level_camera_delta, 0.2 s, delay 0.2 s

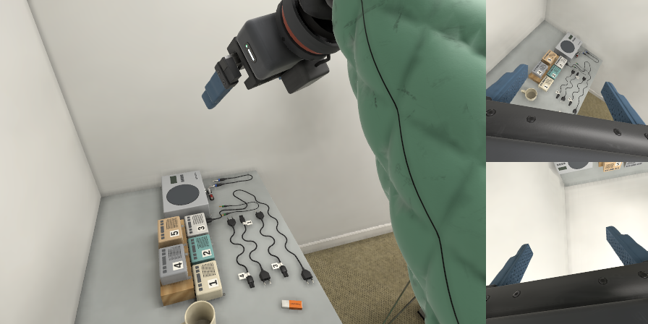R 241 211 1046, -83 55 -7, 18 14 -97, 110. L 7 117 364, -41 63 67, 79 -12 60, 110. Camera 840, -1 55 83, 100 1 0

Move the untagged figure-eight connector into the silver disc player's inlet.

R491500490496496502500 L500499500500500500500
